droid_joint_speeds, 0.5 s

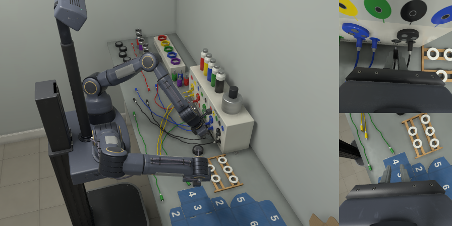R joints 92 43 75 89 -33 75 -91, 385 -455 159, 13 45 -88, 96 -28 0, 24. L joints -29 71 13 74 -81 44 91, 587 -133 59, 56 -1 -83, -1 -100 0, 12. Torso joints 584. Base. Camera 19 -1293 1301, 22 73 -65, 96 -29 0

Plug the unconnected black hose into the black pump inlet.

[0.00, 0.00, 0.00, 0.00, 0.00, 0.00, 0.00, 0.78, 0.00, 0.02, 0.00, -0.06, 0.03, 0.02, -0.04, 1.00, 0.000, 0.000, 0.000, 0.000]
